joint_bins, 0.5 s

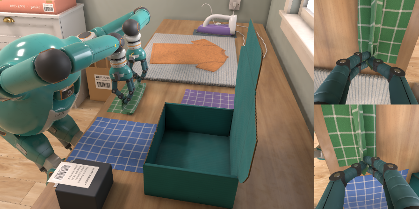R joints 150 45 -86 110 107 -81 83, 434 33 818, 11 3 -99, 97 21 12, 0, tips 0 -8 145, 12 1 146, -12 2 146. L joints 130 95 -68 140 -73 92 -92, 393 233 814, 13 3 -99, -97 -21 -13, 0, tips 0 10 145, 12 0 146, -12 -1 147. Torso joints 227. Base. Camera 953 -783 1382, -36 77 -53, 91 42 0

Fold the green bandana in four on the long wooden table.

124 128 125 144 119 136 143 0 128 128 128 128 128 128 128 128 128 48 115 210 141 117 145 144 0 128 128 128 128 128 128 128 128 128 129 128 128 128
